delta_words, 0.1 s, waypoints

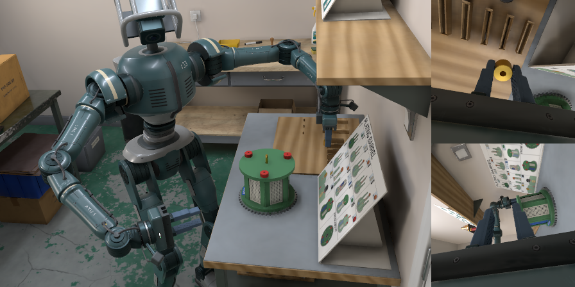R -113 719 859, 92 1 38, -1 100 0, 30. L 347 791 1324, 0 100 0, -18 0 -98, 27. Base. Camera 905, -4 50 86, 100 8 0

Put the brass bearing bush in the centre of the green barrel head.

R away 1 ccw 1 L left 60 up 29 near 39 tipaway 0 close 27 B500500500
